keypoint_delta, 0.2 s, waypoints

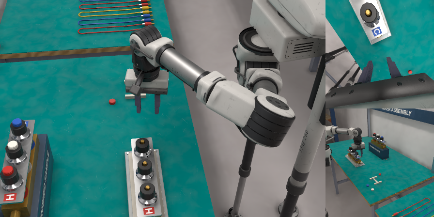R -41 822 903, 0 100 0, -100 0 8, 40. Base. Camera 959, 0 67 74, 100 0 0

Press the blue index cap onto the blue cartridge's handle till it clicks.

R506512551506501501494501502 B500500500
